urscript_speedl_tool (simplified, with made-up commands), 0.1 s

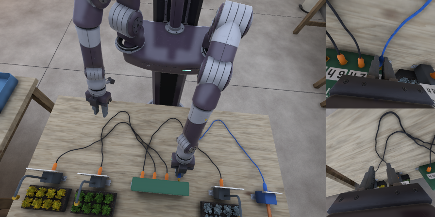R -262 735 346, -11 94 -33, 95 0 -30, 34. L 109 831 92, -4 93 -38, 100 0 -9, 14. Base. Camera 891, 4 89 45, 100 -4 0

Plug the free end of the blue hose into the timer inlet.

right: speedl(in_tool([0.000, 0.000, 0.000, 0.00, 0.00, 0.00]), a=5)
right: rq_move(163)
left: speedl(in_tool([-0.027, -0.003, 0.015, 0.00, 0.00, 0.00]), a=5)
left: rq_move(255)
set_base([0.000, 0.000, 0.00])
